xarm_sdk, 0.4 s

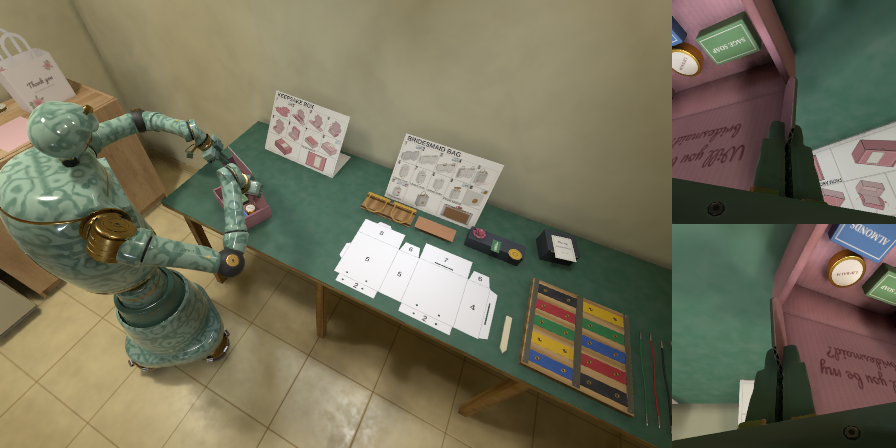R 543 -132 172, 45 20 -87, -56 82 -10, 2. L 542 111 169, 46 -20 -87, 54 83 10, 2. Base. Camera 206 -1000 1109, 41 47 -78, 78 -63 3
right.set_servo_cartesian([542.8, -131.6, 172.3, -173.2, 29.1, -142.4])
right.set_gripper_position(16)
left.set_servo_cartesian([541.5, 111.4, 169.2, 173.7, 29.3, 143.9])
left.set_gripper_position(16)
base.move(0.0, 0.0, 0.0)

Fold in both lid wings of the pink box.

right.set_servo_cartesian([530.5, -120.5, 166.0, -176.8, 35.2, -165.8])
right.set_gripper_position(2)
left.set_servo_cartesian([529.5, 99.8, 163.5, 177.2, 34.4, 167.5])
left.set_gripper_position(2)
base.move(-0.1, -0.1, 0.0)
